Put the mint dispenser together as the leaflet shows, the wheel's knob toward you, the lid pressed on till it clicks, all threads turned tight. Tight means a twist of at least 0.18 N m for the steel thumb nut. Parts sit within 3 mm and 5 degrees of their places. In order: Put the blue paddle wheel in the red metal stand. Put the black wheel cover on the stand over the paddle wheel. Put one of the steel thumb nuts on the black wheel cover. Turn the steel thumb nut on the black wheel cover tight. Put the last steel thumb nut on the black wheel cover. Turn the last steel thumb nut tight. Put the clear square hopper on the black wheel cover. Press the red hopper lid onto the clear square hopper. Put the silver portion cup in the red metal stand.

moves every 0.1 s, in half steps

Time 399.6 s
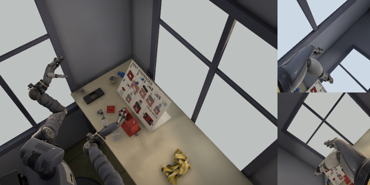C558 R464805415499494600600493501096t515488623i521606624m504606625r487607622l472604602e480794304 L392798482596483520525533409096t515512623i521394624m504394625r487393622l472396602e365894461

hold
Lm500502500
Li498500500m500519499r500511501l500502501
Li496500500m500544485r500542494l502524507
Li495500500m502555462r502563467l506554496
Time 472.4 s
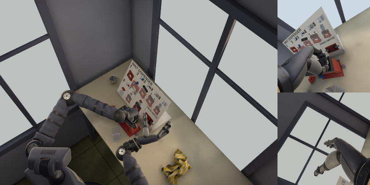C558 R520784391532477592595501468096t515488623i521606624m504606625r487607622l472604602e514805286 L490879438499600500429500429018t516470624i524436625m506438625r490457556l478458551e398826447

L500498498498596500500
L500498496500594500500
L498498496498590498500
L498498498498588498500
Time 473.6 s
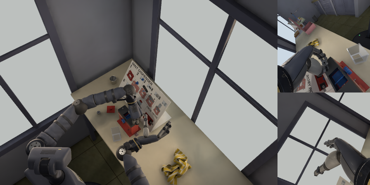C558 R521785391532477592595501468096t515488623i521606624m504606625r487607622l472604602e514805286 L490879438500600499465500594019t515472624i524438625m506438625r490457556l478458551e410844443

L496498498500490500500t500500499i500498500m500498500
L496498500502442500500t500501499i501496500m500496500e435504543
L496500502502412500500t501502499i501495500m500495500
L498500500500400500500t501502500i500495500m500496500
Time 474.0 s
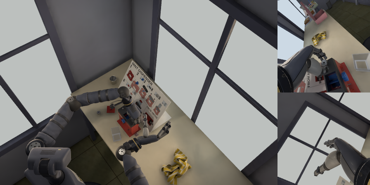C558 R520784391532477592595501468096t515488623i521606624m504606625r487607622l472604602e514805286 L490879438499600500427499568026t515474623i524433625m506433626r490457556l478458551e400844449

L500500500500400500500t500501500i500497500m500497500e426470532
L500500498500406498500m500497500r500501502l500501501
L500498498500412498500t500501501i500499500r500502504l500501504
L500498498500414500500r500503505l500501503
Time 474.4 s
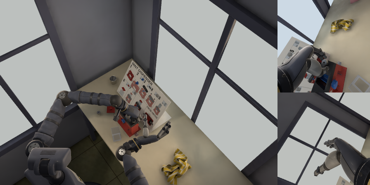C558 R520784391532477592595501468096t515488623i521606624m504606625r487607622l472604602e514806286 L490879438499600500401499514030t515475624i524431625m506430626r490458558l478459552e388837454

L500500500500412500500r500501506l501501505e505468494
L500500500500408500500e519484490
L502500500500404500500r500499503l500500503
L502500500502402500500r500500502l500500502
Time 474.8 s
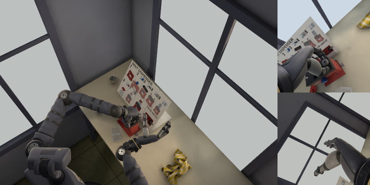C558 R520784391532477592595501468096t515488623i521606624m504606625r487607622l472604602e514805286 L490879438500600499415499448031t515476624i524431625m506430626r490459564l478460557e392831451

L500500498502400500500m501500500r500500502e567476462
L500498498502398500500
L500500500500398502500r500501501l501500501e580476443
L500502500500400502500
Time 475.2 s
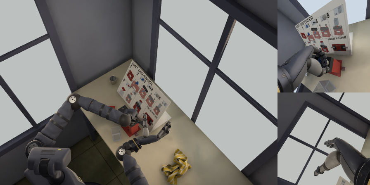C558 R520784391532477592595501468096t515488623i521606624m504606625r487607622l472604602e514805286 L490879438501600500483500402031t515476624i524431625m507430626r490460566l479460559e407826442

L500500500500400502500l500501501
L500502498500400502500
L500500498500400502500t500498500i500501500m500502500
L498500496498422502500t500490500i500509500m500511500e551508442
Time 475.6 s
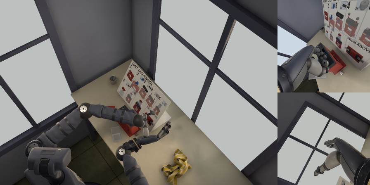C558 R520784391532477592595501468096t515488623i521606624m504606625r487607622l472604602e514805286 L490879438501600500547500412030t515476624i524431625m507430626r490460566l478461560e423830429

L498502498498452502500t500488500i500511500m500513500e532490455
L498500500500476500500t500492500i499510500m500506499
Lt501496498i499500499
Lt502490496i498502498m499504497r500499498l501499498
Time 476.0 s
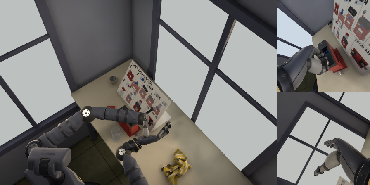C558 R520784391532477592595501468096t515488623i521606624m504606625r487607622l472604602e514805286 L490879438500600500566500425020t514472625i524437626m507438626r490460566l478461560e427829423

Lt502486495i498504498m499505497r500500497
Lt502489497i499504499m499504498r500500497l501499497
L498498500500514500500r500500497
L498498500500534500500r500500497l500500498
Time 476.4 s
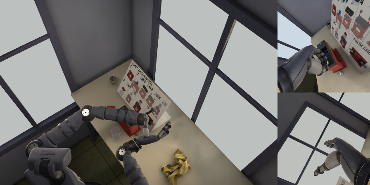C558 R521784391532477592595501468096t515488623i521606624m504606625r487607622l472604602e514805286 L490879438500600500560500420019t515470624i524436625m506438625r490460562l479460556e426829424

L498498500500560500500t501490498r500500497l500500498
L500498502500582500500
L500500502500594500500t499490498r500500497l500499498
L500500500500598500500t500489497i499506499l500499498
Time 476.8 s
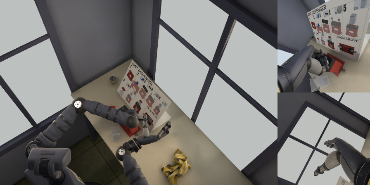C558 R520784391532477592595501468096t515488623i521606624m504606625r487607622l472604602e514805286 L490879438499600500501500400019t515470624i524435625m506438625r490460559l479460554e415825435

L500500500498598500500t500488496i499506498m500505498r500499498l500499498
L500500500498598500500t500488496i499507498r500499498l500499498
L500500500498598500500
L500498498500598500500t500487496r499499499
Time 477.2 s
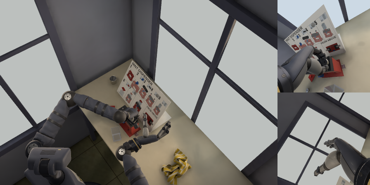C558 R520784391532477592595501468096t515488623i521606624m504606625r487607622l472604602e514805286 L490879438499600500433499425019t515470624i523436625m506438625r490459557l478458552e399826447

L500498498500598498500i499507498m500506498l500500499e435526537
L500500498498596498500r499498499
L500500498498592500500
L500498498498588500500i499508498
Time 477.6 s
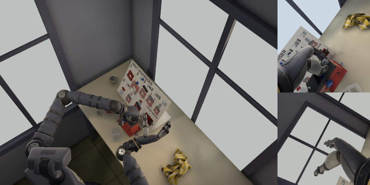C558 R520784391532477592595501468096t515488623i521606624m504606625r487607622l472604602e514805286 L490879438499600500401499487018t514470624i523436625m506437625r490457556l478458551e388833453

L500498496498586500500
L500498496500586500500
L500498496500588500500e535552489
L498500498500592500500
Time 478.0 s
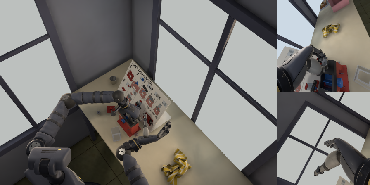C558 R520784391532477592595501468096t515488623i521606624m504606625r487607622l472604602e514806286 L490879438499600500409499542018t513470624i523436625m506437625r490457556l478458551e392843453

L498500498500598500500
L498500496500600500500e586496453
L498498496500592500500t502490497i499505498m500505498
L498498496500552500500t501496499i500501499m500502499
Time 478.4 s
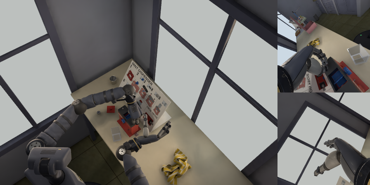C558 R521784391532477592595501468096t515488623i521606624m504606625r487607622l472604602e514805286 L490879438500600499463501593019t513471624i523437625m505438625r490457556l478458551e409845444

L498498496500506500500t501500500i500498500m500499500
L498498500502456502500t500501500i500496501m500497501e454498532
L496500500504418502500t500501500i500495501m500495501
L496500500502402500500t501502499i500495500m500495500
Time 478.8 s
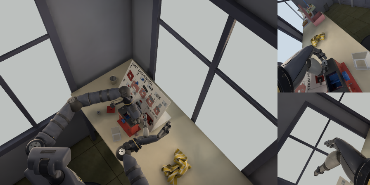C558 R520784391532477592595501468096t515488623i521606624m504606625r487607622l472604602e514805286 L490879438499600500431499572025t513474624i523433626m505434626r490457556l478458551e402844448

L498500500500398500500t501503500m500495500r500502504l501501504e419482539
L500500500500404500500t502502500r500501504l500501503
L500500500502410498500m501498500r500502507l501502506
L500500500502412498500l500501503
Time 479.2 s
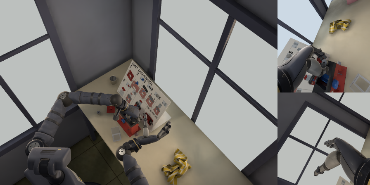C558 R520784391532477592595501468096t515488623i521606624m504606625r487607622l472604602e514805286 L490879438499600500402499518031t514476624i523430625m506430626r490459560l478460555e389839454

L498500498500414498500r500500503l500500503
L500500498500412500500r500500502l500500502e515476491
L502500500500406500500r500500502
L502500500500400500500
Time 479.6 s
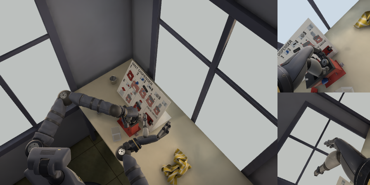C558 R520784391532477592595501468096t515488623i521606624m504606625r487607622l472604602e514805286 L490879438500600500417499445031t515476624i523430625m506430626r490460565l478461558e391833452

L502498498500400500500r500500502l501500501
L500498500502400502500e575478456
L500500500500400502500e580474445
L500500498500400502500
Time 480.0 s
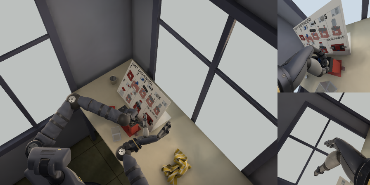C558 R520784391532477592595501468096t515488623i521606624m504606625r487607622l472604602e514805286 L490879438501600500477500403031t515476624i523430625m506430626r490460566l479461559e406828443

L500500498500400502500e577500439
L500500498500398502500
L498502498500398502500
L498504498500414502500t500494500i500507500m500508499e557512437
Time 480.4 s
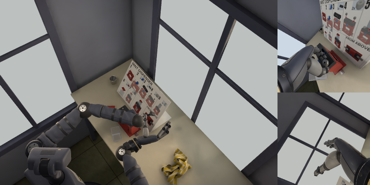C558 R520784391532477592595501468096t515488623i521606624m504606625r487607622l472604602e514805286 L490879438500600500549500413031t515476624i523431625m506430626r490460566l479461559e422830430

L500500498500444502500t500489500i500511500m500513499e536490449
L500498500500470500500t500489500i500511500m500511500
L498498500t501501500i500501500m499500500
Lt502495498i499502499m499502498r500500499
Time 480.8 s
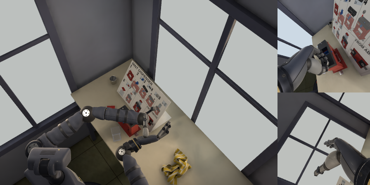C558 R520784391532477592595501468096t515488623i521606624m504606625r487607622l472604602e514805286 L490879438500600500566500425020t514472625i524437626m506438626r490460566l479461559e427829423

Lt502489496i499504498m500504497r500500497l500500497
Lt502485495i499506497m500505497
L500500500500508500500t502486496r500500497l501500497e496490502
L500498500500526500500t502486497i499509498m500506498r500500497l501499498
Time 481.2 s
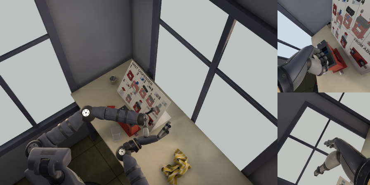C558 R520784391532477592595501468096t515488623i521606624m504606625r487607622l472604602e514805286 L490879438500600500562500421018t515470624i524436625m506438624r490460563l479460556e427829423

L498498502500550500500l501499498
L500498502500576500500r500500497l500500498
L500500500500592500500t502486496l500500498
L500500500498598500500r500499497l500500498
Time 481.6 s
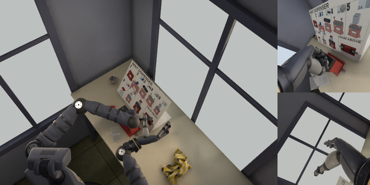C558 R520784391532477592595501468096t515488623i521606624m504606625r487607622l472604602e514805286 L490879438500600500517501401018t515470624i524436626m506438625r490460560l479460554e416824433

L500500500498598500500e429504562
L502500498498598500500i498509497r500499498l500499498
L502500498498598500500
L500500498500600498500r500499498e426516546
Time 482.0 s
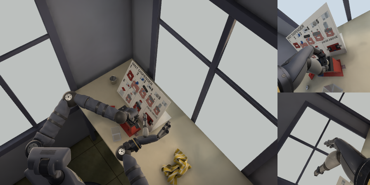C558 R520784391532477592595501468096t515488623i521606624m504606625r487607622l472604602e514805286 L490879438499600500438499422018t515470624i524436626m506438625r490459557l478459551e401826446

L500500496500598498500
L500500496498596500500
L500500496498594500500
L500500496498590500500
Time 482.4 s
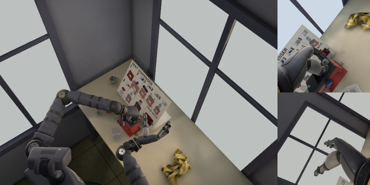C558 R520784391532477592595501468096t515488623i521606624m504606625r487607622l472604602e514805286 L490879439499600501402499482018t515470624i524436626m506438625r490458556l478459551e389832453

L500500496498586500500
L500500494498586500500
L500500494498586500500e530552494
Re500500500 L498500494498590500500
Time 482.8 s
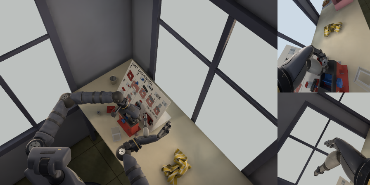C558 R520784391532477592595501468096t515488623i521606624m504606625r487607622l472604602e514805286 L490879439500600501411500545018t514470624i524436626m506438625r490458556l478459551e391842453

L498500494498596502500
L498500494498600502500
Re500498498 L498500494498598502500t502488497m500506498r500499499e596482442
L496500494498566502500t501495499i499504499m500502499
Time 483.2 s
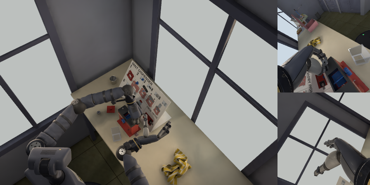C558 R521784391532477592595501468096t515488623i521606624m504606625r487607622l472604602e514805286 L491879438501600500455500589018t514470624i524436626m506438625r490458556l478459551e408845445

L496498494500522502500t500499500i500499500m500499500r500501500
L494498497500470502500t500501499i500497500m500497500r500501500
L494500499500428502500t500501499i500496500m500496500
L496500500500406502500t501502499i500495500m500496500e410498550
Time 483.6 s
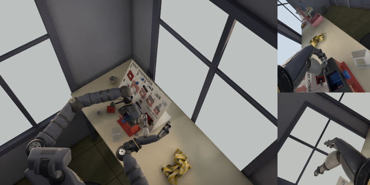C558 R520784391532477592595501468096t515488623i521606624m504606625r487607622l472604602e514805286 L490879438500600501435499576024t514473624i523433626m506435625r490458556l478459551e403845447

Re500500500 L498500498498400502500t501504500i500495500m500494500r500500503l500501502
L500500496498402500500i500497500m500496500r500501503l501502505
L500498496500408498500i500499500r500501507l500501504
L498502498500412500500
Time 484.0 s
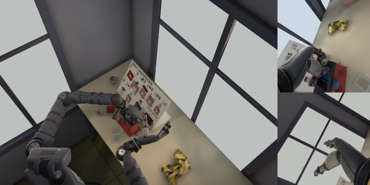C558 R520784391532477592595501468096t515488623i521606624m504606625r487607622l472604602e514805286 L490879438499600501403499523032t514476624i523430626m506430625r490459560l479460555e389838454

L500500500500414500500r500500503l500500502
L500500500500412500500r500500502e513484493
L500500498500406500500r500500502
L502500500500402500500l500500502
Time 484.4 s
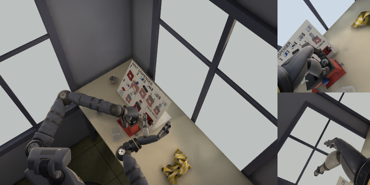C558 R520784391532477592595501468096t515488623i521606624m504606625r487607622l472604602e514805286 L490879438499600500414499449032t514477624i523430626m506430625r490459565l478460557e390833452

L502498500500400500500r500500502
L500500500500398500500
L500500500502400502500l501500501e578478449
L500500500500400502500e581478441
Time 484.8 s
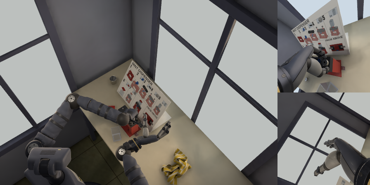C558 R520784391532477592595501468096t515488623i521606624m504606625r487607622l472604602e514805286 L490879438501600500471500404032t514477624i523430626m506430625r490460566l479461559e404829444

L500500498500398502500
L500500498500398502500
L498500498500400502500
L498502498500408504500t501496500i500505500m500505500e563514433
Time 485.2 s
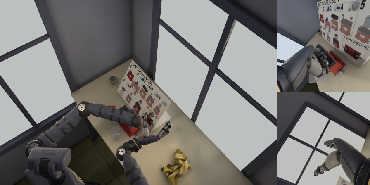C558 R520784391532477592595501468096t515488623i521606624m504606625r487607622l472604602e514805286 L490879438500600500544500410032t514476624i523430626m506430625r490459566l479461559e420830431

L498502498500434502500t501489500i500512500m500512500e546494444
L500500498500462500500i500512500m500512500e525488464
L498498500500484500500i500506500m500505500
Lt501497499i499503498m500502498
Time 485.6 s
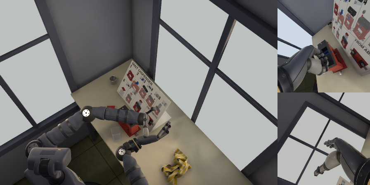C558 R520784391532477592595501468096t515488623i521606624m504606625r487607622l472604602e514805286 L490879438500600500566500424019t514472625i524437627m506438627r490459566l479461559e427829423

Lt502491497i499505497m500504497r500500498l500500499
L500500498t502486495i498508497m500506497r500500497l500500497
Lt502485496
Lr500500497l501500498
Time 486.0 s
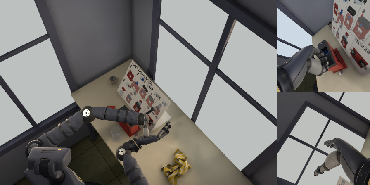C558 R520784391532477592595501468096t515488623i521606624m504606625r487607622l472604602e514805286 L490879438500600500565500424018t515471624i524437626m507438625r490460563l479460556e427829423

Lt502487496r500500497l501499498
L498496498l501499498
Lr500500497l500500498
Ll500500498
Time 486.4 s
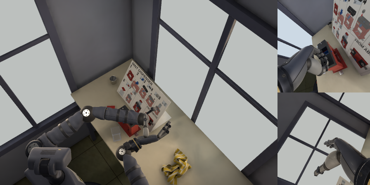C558 R521784391532477592595501468096t515488623i521606624m504606625r487607622l472604602e514805286 L490879438500600500565500424018t515471624i524437626m507438625r491460561l479460554e427829423

Lr499500497l500500498
hold
L498498498500510500500
L498498498500530500500r500499498l500499499
